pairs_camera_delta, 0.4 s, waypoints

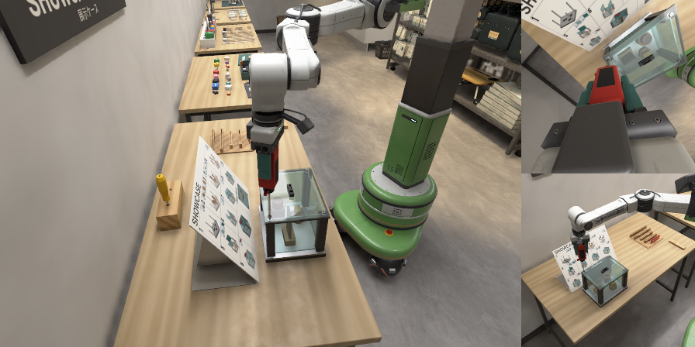R 19 -15 716, 2 80 60, 33 -57 75, 46. Base. Camera 768, -4 -80 -60

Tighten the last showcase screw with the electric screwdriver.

position x=+0 y=+6 z=+5 rotation rx=+0.4 ry=+0.2 rz=-0.2 grip=-10 | base forward=+0 left=+0 turn_left=+0.0
